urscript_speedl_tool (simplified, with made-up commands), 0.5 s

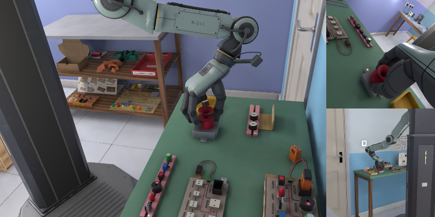R 77 480 685, 2 99 -10, -97 0 -24, 36, tips 19 28 148, 31 83 150, 8 84 149, -14 51 68. Base. Camera 529, -5 53 84, 100 10 0

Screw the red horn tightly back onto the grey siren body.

speedl(in_tool([-0.002, 0.000, 0.000, -0.02, 0.00, 0.17]), a=5)
rq_move(207)
set_thumb([-0.005, -0.025, 0.012])
set_index([0.002, 0.010, 0.004])
set_middle([0.001, 0.012, 0.006])
set_ring([0.000, 0.003, -0.002])
set_base([0.000, 0.000, 0.000])
